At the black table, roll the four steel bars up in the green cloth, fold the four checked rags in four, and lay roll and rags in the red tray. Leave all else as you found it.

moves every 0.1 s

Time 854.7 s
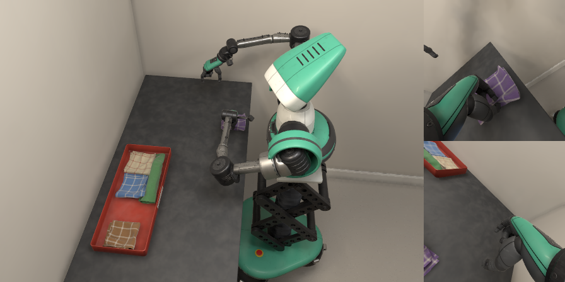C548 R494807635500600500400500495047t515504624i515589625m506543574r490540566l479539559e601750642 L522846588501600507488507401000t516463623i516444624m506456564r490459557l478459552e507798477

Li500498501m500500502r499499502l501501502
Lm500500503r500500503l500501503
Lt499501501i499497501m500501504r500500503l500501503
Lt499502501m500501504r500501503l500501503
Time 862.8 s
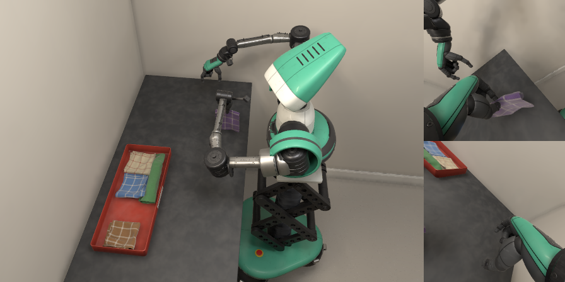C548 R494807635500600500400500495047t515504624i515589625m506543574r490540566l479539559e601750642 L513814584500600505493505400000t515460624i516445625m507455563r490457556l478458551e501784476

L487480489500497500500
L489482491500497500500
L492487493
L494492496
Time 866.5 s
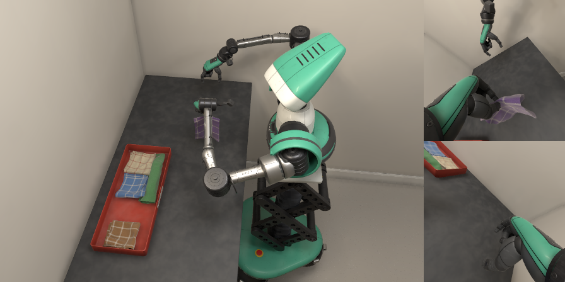C548 R494807635500600500400500495047t515504624i515589625m506543574r490540566l479539559e601750642 L489799557498600508517509402000t515460624i516445625m507455563r490457556l478458551e500778447

L467493456501488500500
L466495455502487501500
L465498454502486502500
L465499453502486502500
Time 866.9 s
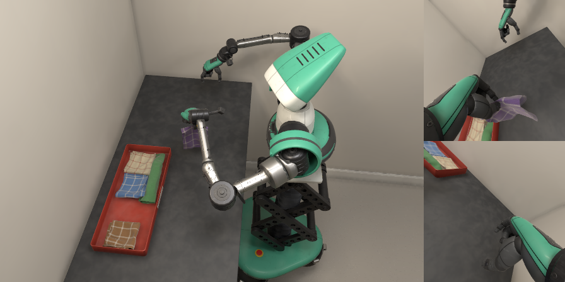C548 R494807635500600500400500495047t515504624i515589625m506543574r490540566l479539559e601750642 L474796537495599511536512407000t515460624i516445625m507455563r490457556l478458551e505778432

L465500453502485501500
L465499453502485501500e518495469
L465500453502485502500
L465499453502485502500
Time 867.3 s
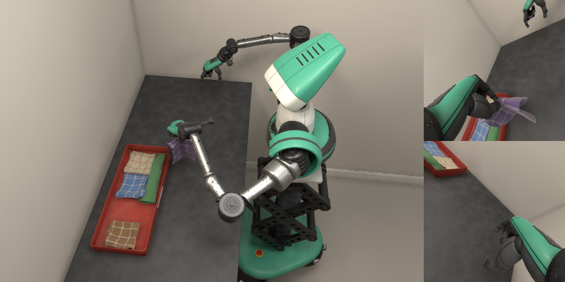C548 R494807635500600500400500495047t515504624i515589625m506543574r490540566l479539559e601750642 L460796518491599513553516417000t515460624i516445625m507455563r490457556l478458551e512777419

L466500454502485502500
L465499454502485502500
L465500456502486502500
L464500458502486502500
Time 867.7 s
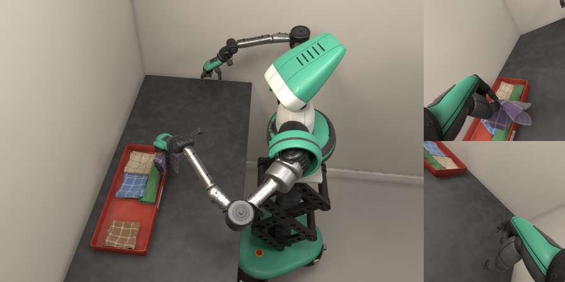C548 R494807635500600500400500495047t515504624i515589625m506543574r490540566l479539559e601750642 L446796500486598514569520430000t515460624i516445625m507455563r490457556l478458551e518777412

L464501463502485502500
L464502466501485502500
L463502469501486503500
L463502470501486504500e497497502
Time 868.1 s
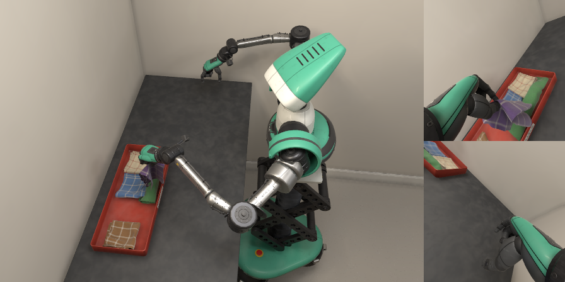C548 R494807635500600500400500495047t515504624i515589625m506543574r490540566l479539559e601750642 L431796486481597513580523445000t514460624i516445625m507455563r490457556l478458551e520777411

L463502471501485504500
L463502471501485504500
L463502472501486503500
L462502472501486503500
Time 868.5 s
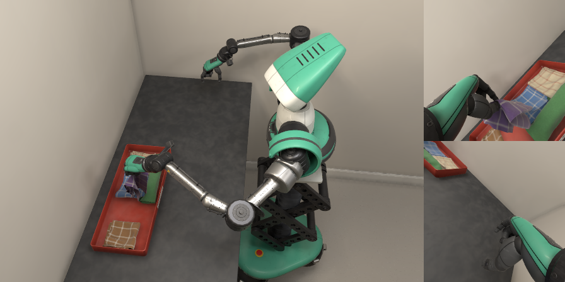C548 R494807635500600500400500495047t515504624i515589625m506543574r490540566l479539559e601750642 L416797474475596510589527463000t514460624i516445625m507455563r490457556l478458551e517776413

L463502473501486503500
L464503475501486504500
L467505479501488504500
L470507484500491503500
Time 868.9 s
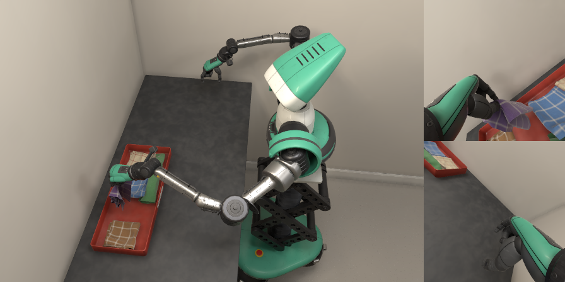C548 R494807635500600500400500495047t515504624i515589625m506543574r490540566l479539559e601750642 L401799464469595507593531480000t514460624i516445625m507455563r490457556l478458551e513777418

L473509491500494502500
L476511497500495502500
L478513500
L481515500499497501500
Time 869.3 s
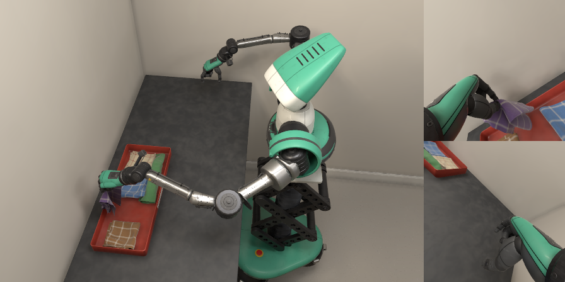C548 R494807635500600500400500495047t515504624i515589625m506543574r490540566l479539559e601750642 L391803461467594505593533487000t514460624i516445625m507455563r490457556l478458551e508778426

L487515500499498501500
L493516500
L501516499
L508514499
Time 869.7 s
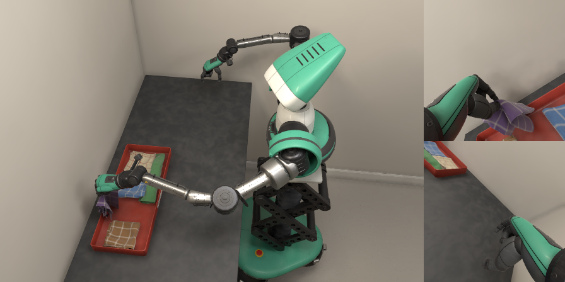C548 R494807635500600500400500495047t515504624i515589625m506543574r490540566l479539559e601750642 L387810461467594504593534488000t514460624i516445625m507455563r490457556l478458551e506780430

L514512498
L517510498e512504482
L518508498
L518507498
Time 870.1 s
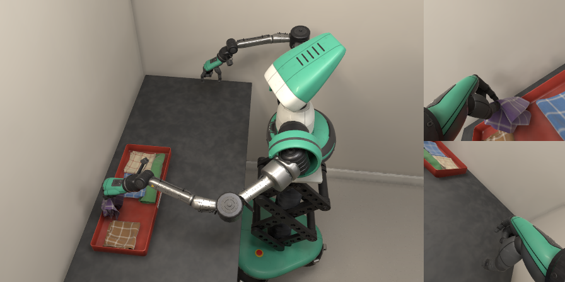C548 R494807635500600500400500495047t515504624i515589625m506543574r490540566l479539559e601750642 L392814460466594504593534488000t514460624i516445625m507455563r490457556l478458551e511782423

L517506498501500500500
L515505499
L511503499
L507502499
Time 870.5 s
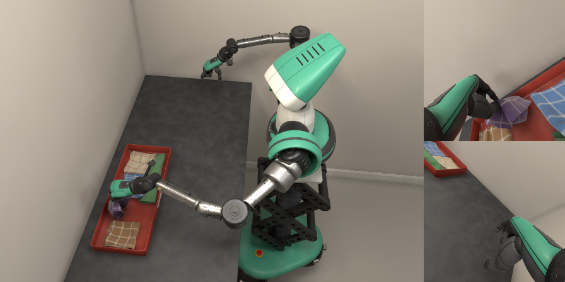C548 R494807635500600500400500495047t515504624i515589625m506543574r490540566l479539559e601750642 L399816459466594504593534488000t514460624i516445625m507455563r490457556l478458551e515784418

hold
L501500500
hold
hold
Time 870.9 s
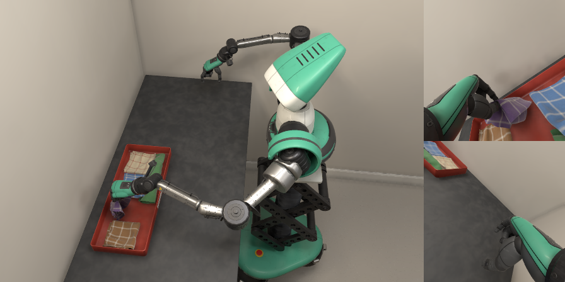C548 R494807635500600500400500495047t515504624i515589625m506543574r490540566l479539559e601750642 L400816459466594504593534488000t514460624i516445625m507455563r490457556l478458551e516784417

hold
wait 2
L500498500500500499500
L500495500499500497500
L500490500499500493500
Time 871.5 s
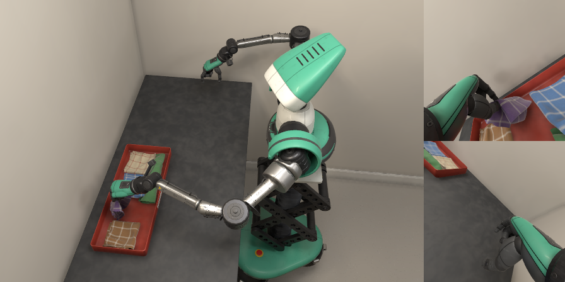C548 R494807635500600500400500495047t515504624i515589625m506543574r490540566l479539559e601750642 L400815459469595504594532488000t514460624i516445625m507455563r490457556l478458551e515783418

L500486500499500490500
L500484500499500488500
L501484500498500487500
L502485501498500486500
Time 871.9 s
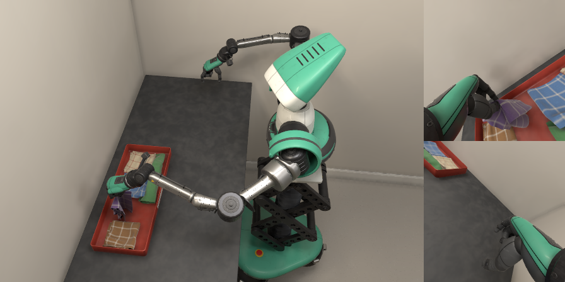C548 R494807635500600500400500495047t515504624i515589625m506543574r490540566l479539559e601750642 L401810459485599502598515488000t514460624i516445625m507455563r490457556l478458551e511779422

L504488500498500486500
L505490499498500486500
L506492499498500486500
L506493500498500486500
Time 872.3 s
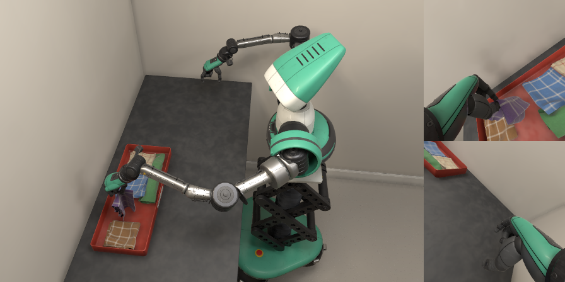C548 R494807635500600500400500495047t515504624i515589625m506543574r490540566l479539559e601750642 L404806459504600500599496487000t514460624i516445625m507455563r490457556l478458551e505773429

L506493500498500486500
L506493499498500487500
L506494499498500489500
L504496500499500492500
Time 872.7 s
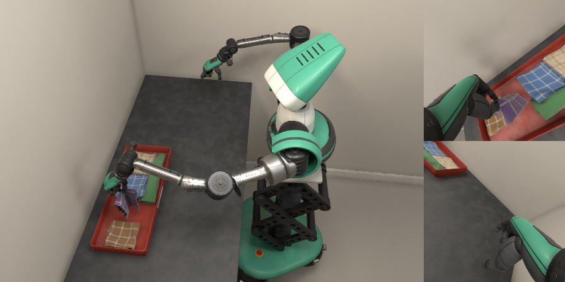C548 R494807635500600500400500495047t515504624i515589625m506543574r490540566l479539559e601750642 L406804458519598498597480488000t514460624i516445625m507455563r490457556l478458551e501768437

L503497500499500495500
hold
hold
hold
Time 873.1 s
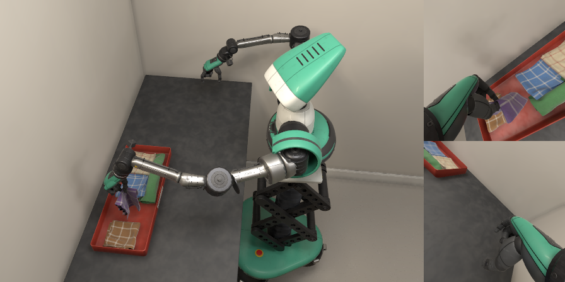C548 R494807635500600500400500495047t515504624i515589625m506543574r490540566l479539559e601750642 L407803458524597497596476488000t514460624i516445625m507455563r490457556l478458551e500766440

hold
hold
hold
hold
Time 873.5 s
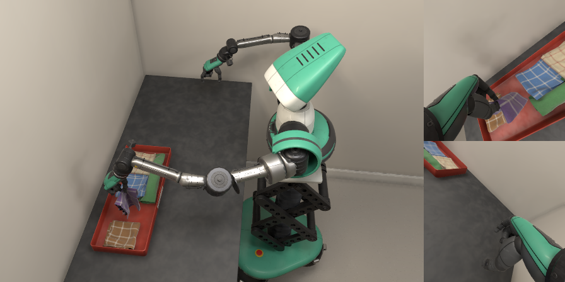C548 R494807635500600500400500495047t515504624i515589625m506543574r490540566l479539559e601750642 L407803458524597497596476488000t514460624i516445625m507455563r490457556l478458551e500766440

hold
hold
hold
hold
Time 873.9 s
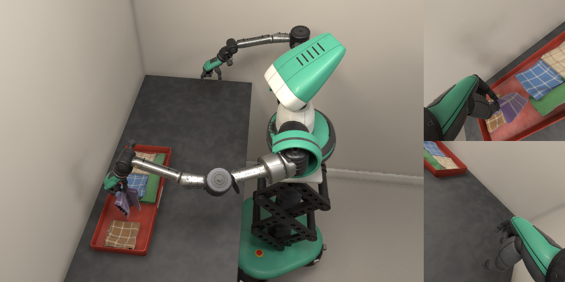C548 R494807635500600500400500495047t515504624i515589625m506543574r490540566l479539559e601750642 L407803458524597497596476488000t514460624i516445625m507455563r490457556l478458551e500766440

hold
hold
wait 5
L499500500500498501500
L497500500500496502500
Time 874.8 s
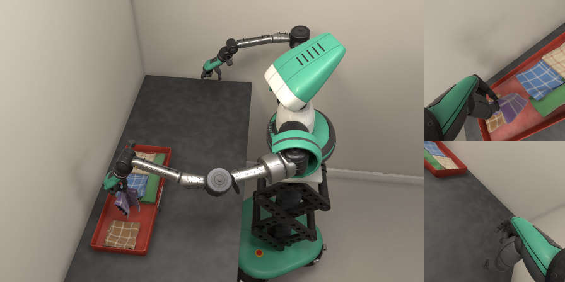C548 R494807635500600500400500495047t515504624i515589625m506543574r490540566l479539559e601750642 L407803458523597497597477489000t514460624i516445625m507455563r490457556l478458551e500766440

L495501499500492504500
L493501499499489506500
L492502499499487507500
L491502499499486508500
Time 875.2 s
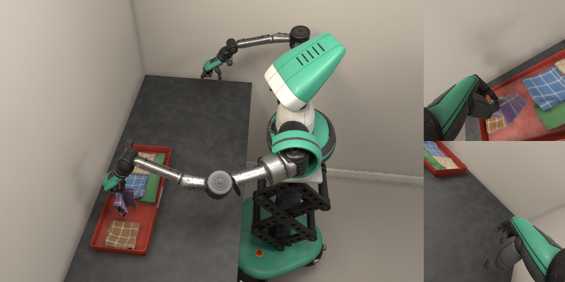C548 R494807635500600500400500495047t515504624i515589625m506543574r490540566l479539559e601750642 L404804458516599499599484504000t514460624i516445625m507455563r490457556l478458551e501768438

L490502499499485509500
L490502499499485509500e502501496
L490502500499486509500
L490503500499486509500
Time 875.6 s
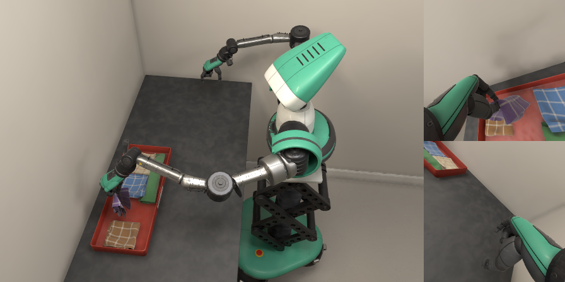C548 R494807635500600500400500495047t515504624i515589625m506543574r490540566l479539559e601750642 L399805458503600500597497525000t514460624i516445625m507455563r490457556l478458551e501769437

L489506501498486508500
L488506501497486508500
L487507502496486508500
L489509502497487508500
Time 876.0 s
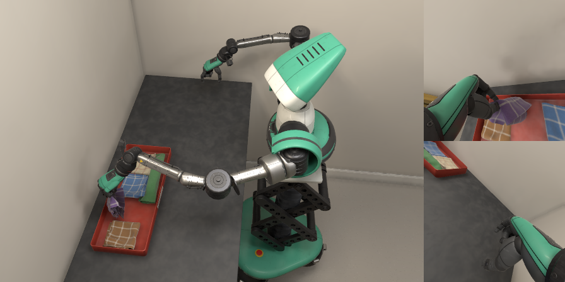C548 R494807635500600500400500495047t515504624i515589625m506543574r490540566l479539559e601750642 L394808458493600496590508543000t514460624i516445625m507455563r490457556l478458551e500770440

L492510502497489506500
L496511501498492504500
L502511500
L508512499
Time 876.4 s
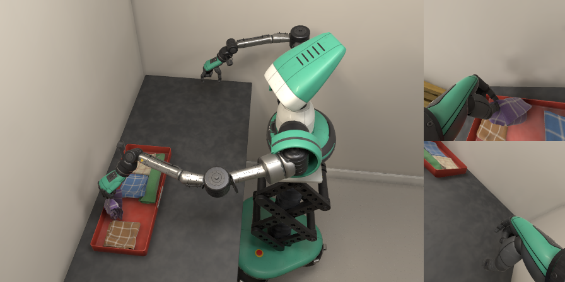C548 R494807635500600500400500495047t515504624i515589625m506543574r490540566l479539559e601750642 L393812458489599493585513551000t514460624i516445625m507455563r490457556l478458551e499772444

L513510497500499499500
L516508497
L517506498501500498500
L518506498502501498500
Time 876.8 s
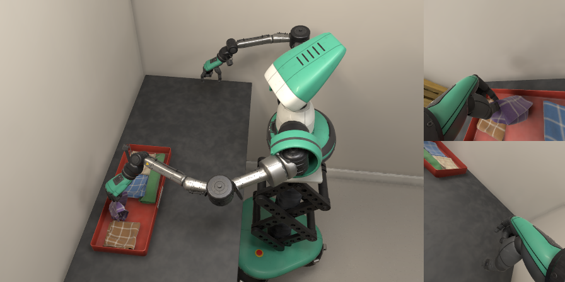C548 R494807635500600500400500495047t515504624i515589625m506543574r490540566l479539559e601750642 L399816457490599494585512551000t514460624i516445625m507455563r490457556l478458551e502775437

L517505498502501498500
L517505497501502497500
L515503497501502497500
L514503498501502498500e506499486
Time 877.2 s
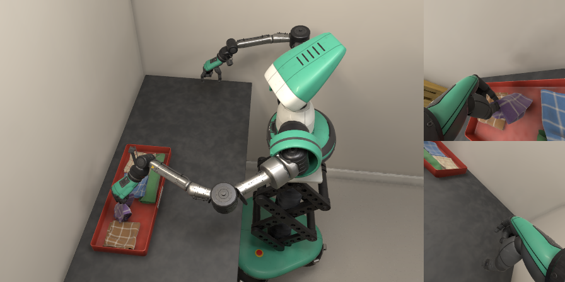C548 R494807635500600500400500495047t515504624i515589625m506543574r490540566l479539559e601750642 L405818457493600496587508549000t514460624i516445625m507455563r490457556l478458551e505777430

L510503499
L506502499501501499500
L503501499
hold
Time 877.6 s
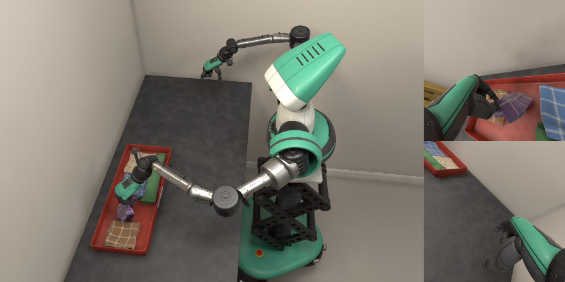C548 R494807635500600500400500495047t515504624i515589625m506543574r490540566l479539559e601750642 L408818456494600497587507548000t514460624i516445625m507455563r490457556l478458551e507777427

hold
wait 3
L500497500
L499494501
L497489501500501500500
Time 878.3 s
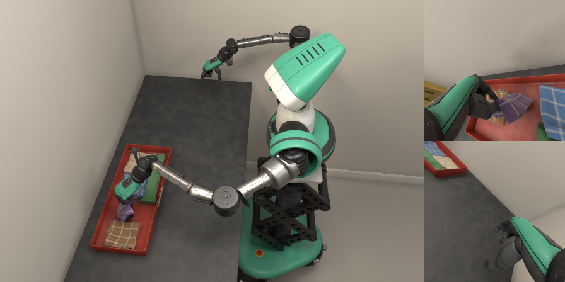C548 R494807635500600500400500495047t515504624i515589625m506543574r490540566l479539559e601750642 L408817456494600497587507548000t514460624i516445625m507455563r490457556l478458551e507776427

L496484501500502500500
L497479500500503500500
L498475500500503499500
L500472499500504499500
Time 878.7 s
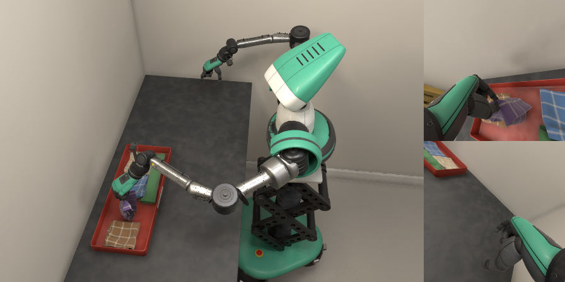C548 R494807635500600500400500495047t515504624i515589625m506543574r490540566l479539559e601750642 L406810457494600497589507545000t514460624i516445625m507455563r490457556l478458551e506774428

L503472499501506499500
L508474499501508498500
L512477499501509498500
L516482501500511498500
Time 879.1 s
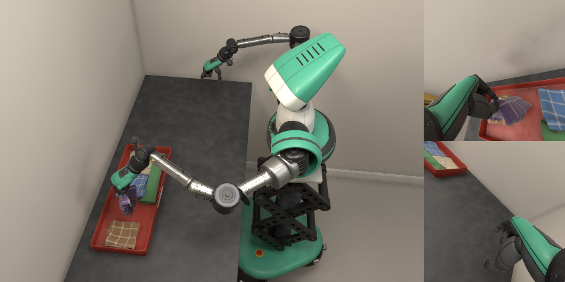C548 R494807635500600500400500495047t515504624i515589625m506543574r490540566l479539559e601750642 L409800457496600498593504536000t514460624i516445625m507455563r490457556l478458551e507770425

L519487501501513499500
L523493502501515498500e515497478
L525497501500515498500
L526499502500516499500
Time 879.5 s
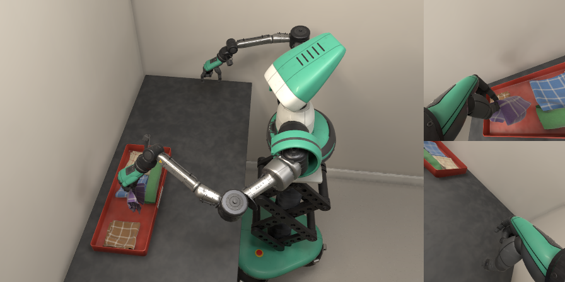C548 R494807635500600500400500495047t515504624i515589625m506543574r490540566l479539559e601750642 L418796457498600499598503518000t514460624i516445625m507455563r490457556l478458551e513769417

L526500503501517499500
L527500502501517498500
L527500502501517498500
L527500502500516499500
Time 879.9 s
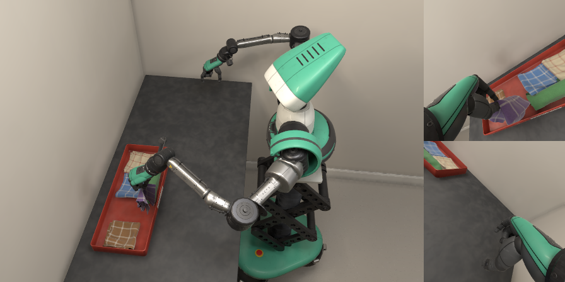C548 R494807635500600500400500495047t515504624i515589625m506543574r490540566l479539559e601750642 L428796458499600500600501495000t514460624i516445625m507455563r490457556l478458551e521770409

L526499503500516499500
L526500503500517498500
L525501504501517498500
L524502504500517499500
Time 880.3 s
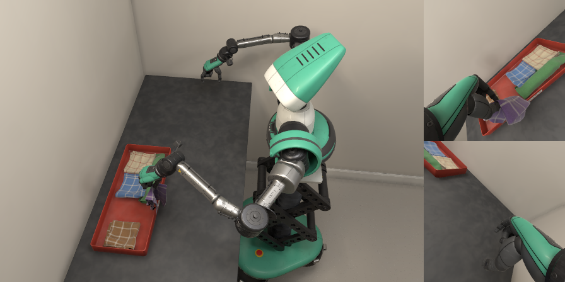C548 R494807635500600500400500495047t515504624i515589625m506543574r490540566l479539559e601750642 L439796459500600499596500472000t514460624i516445625m507455563r490457556l478458551e528770403

L523503505500516499500
L523504506500516498500
L523504507500516498500
L523505507500517498500
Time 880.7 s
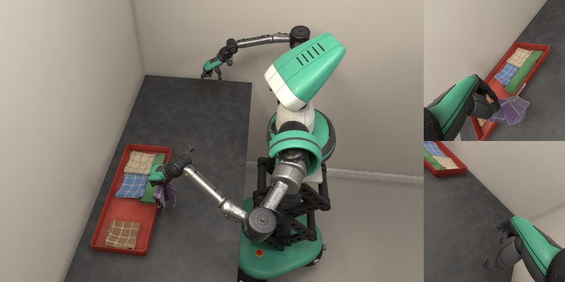C548 R494807635500600500400500495047t515504624i515589625m506543574r490540566l479539559e601750642 L447798461501600499589499454000t514460624i516445625m507455563r490457556l478458551e533769399

L522504506499517499500
L522505506499517499500
L522504506500516499500
L522504507500516498500
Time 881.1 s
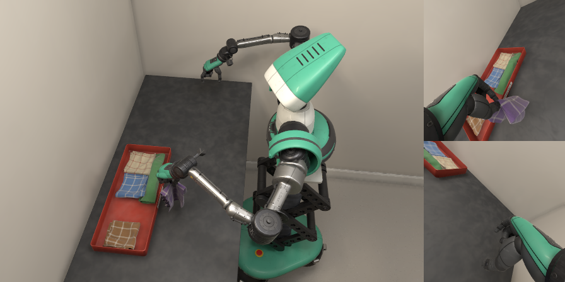C548 R494807635500600500400500495047t515504624i515589625m506543574r490540566l479539559e601750642 L457800464501600497574497433000t514460624i516445625m507455563r490457556l478458551e537768397

L522505507500516498500
L521506509499515498500
L519508509499513498500
L512506507499508499500
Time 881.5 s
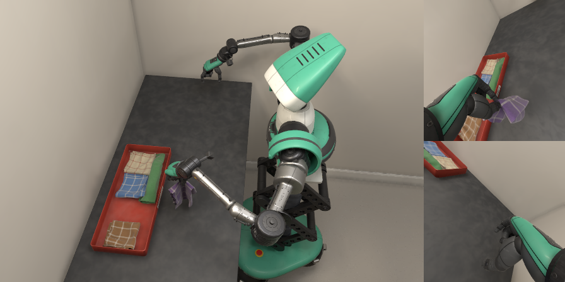C548 R494807635500600500400500495047t515504624i515589625m506543574r490540566l479539559e601750642 L465802468503600496558495419000t515460624i516445625m507455563r490457556l478458551e539768396

hold
hold
hold
L505506507500503499500
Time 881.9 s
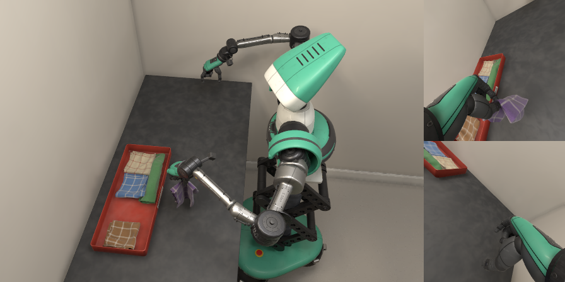C548 R494807635500600500400500495047t515504624i515589625m506543574r490540566l479539559e601750642 L467803468503600495556494417000t515460624i516445625m507455563r490457556l478458551e539768396

L510512515499505499500
L512517521499506499500e494503503
L511517522498504499500
L509517524498503499500
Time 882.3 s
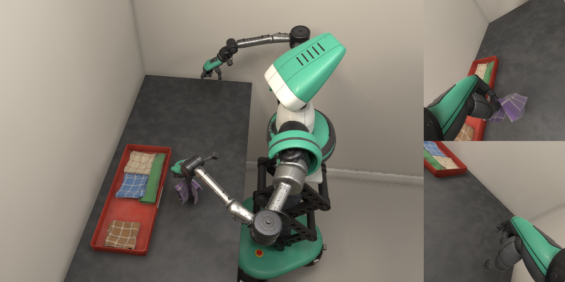C548 R494807635500600500400500495047t515504624i515589625m506543574r490540566l479539559e601750642 L471809475504600493550492414000t515460624i516445625m507455563r490457556l478458551e537770397

L507516525498502499500
L505513526499502499500
L504511527498501499500
L504509527498500499500
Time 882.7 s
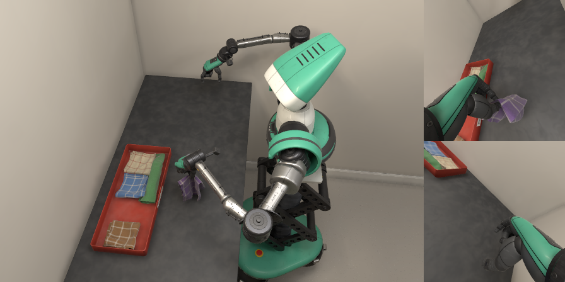C548 R494807635500600500400500495047t515504624i515589625m506543574r490540566l479539559e601750642 L473815485505599490548489413000t515460624i516445625m507455563r490457556l478458551e531774402

L504509528498500499500
L504509527498500499500
L503510528
L503510527499500499500
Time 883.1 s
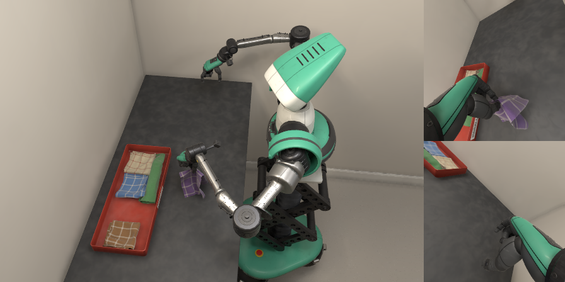C548 R494807635500600500400500495047t515504624i515589625m506543574r490540566l479539559e601750642 L474819496507599488548486413000t515460624i516445625m507455563r490457556l478458551e523778408

L504510527498500499500e482505518
L504509527
L503509527498500500500
L503510526498501499500
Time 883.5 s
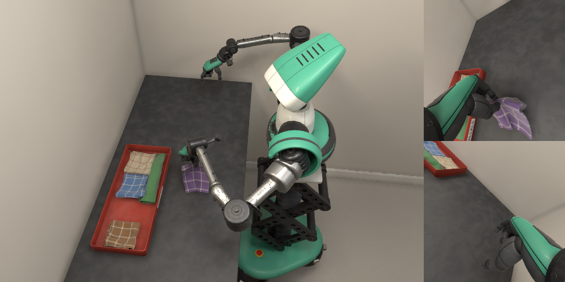C548 R494807635500600500400500495047t515504624i515589625m506543574r490540566l479539559e601750642 L476823507508599485548483414000t515460624i516445625m507455563r490457556l478458551e516780416

L503511525498502499500
L503512524498502499500
L503512524498503499500
L503512523498503499500
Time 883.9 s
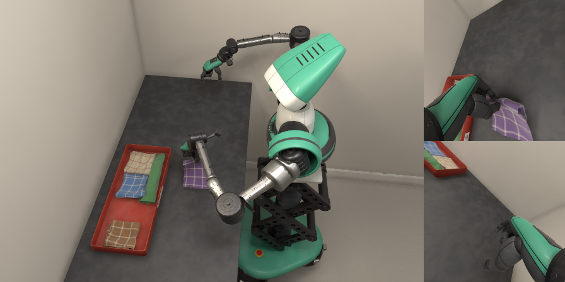C548 R494807635500600500400500495047t515504624i515589625m506543574r490540566l479539559e601750642 L477827517510598482545479413000t515460624i516445625m507455563r490457556l478458551e510783425

L503512522498503499500
L503512522498503499500
L503512522498504499500
L503511521498504500500
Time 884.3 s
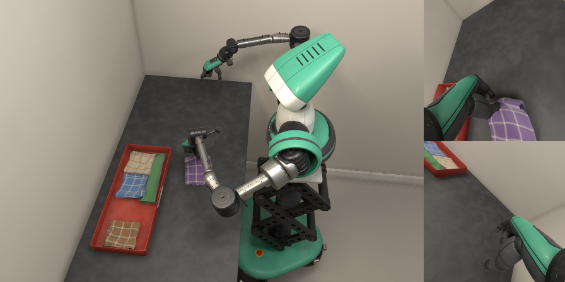C548 R494807635500600500400500495047t515504624i515589625m506543574r490540566l479539559e601750642 L478832525511597478540476412000t515460624i516445625m507455563r490457556l478458551e506786434

L503510520498504500500
L503510519499504500500
L503509519499505500500
L502508516499504500500
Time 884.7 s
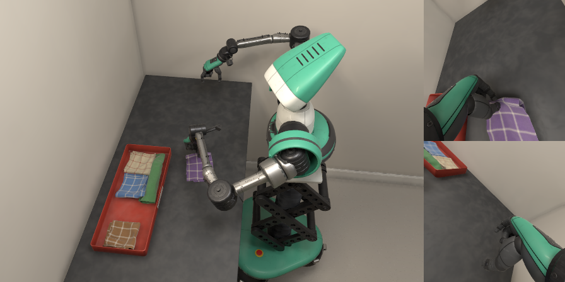C548 R494807635500600500400500495047t515504624i515589625m506543574r490540566l479539559e601750642 L479836533510596475535474410000t515460624i516445625m507455563r490457556l478458551e504788442

L502507514499504500500
L501505510
L501503506
L501501503500501500500
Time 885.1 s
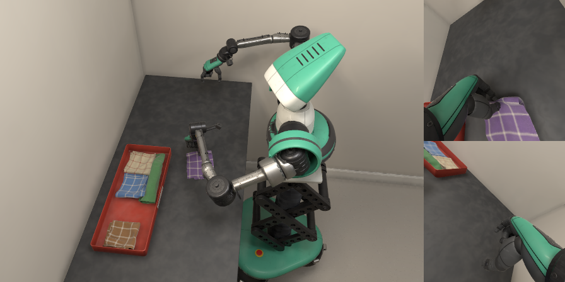C548 R494807635500600500400500495047t515504624i515589625m506543574r490540566l479539559e601750642 L479839537509596474532472409000t515460624i516445625m507455563r490457556l478458551e503789446

hold
hold
hold
L500500501501501500500
L500502502501504500500e499497501
